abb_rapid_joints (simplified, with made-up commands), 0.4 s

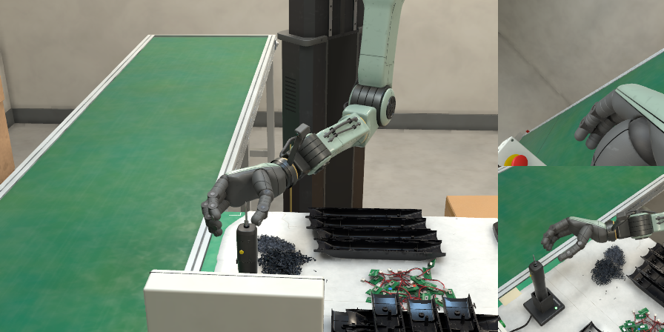R joints 69 3 93 -41 -22 125, 294 -628 203, 68 -70 -21, -72 -70 0, 54, tips 19 19 149, 27 92 150, 5 93 150, -16 93 145. Torso joints 681. Camera 1210 -1303 824, -72 56 -42, 62 78 -3
MoveAbsJ [69.2,3.4,93.1,-41.5,-21.6,124.7], v10, fine, tool0;
g_MoveTo 54.1;
Set_thumb [19.3,19.2,148.8];
Set_index [27.1,92.4,150.2];
Set_middle [5.3,92.5,150.0];
Set_ring [-16.1,93.4,145.5];
Set_torso [680.6];

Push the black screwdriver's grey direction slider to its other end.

MoveAbsJ [69.2,3.4,94.5,-39.2,-22.7,122.2], v40, fine, tool0;
g_MoveTo 54.0;
Set_thumb [19.7,19.8,148.2];
Set_index [27.1,92.3,150.2];
Set_middle [5.3,92.0,149.3];
Set_ring [-16.1,93.0,145.5];
Set_torso [655.0];
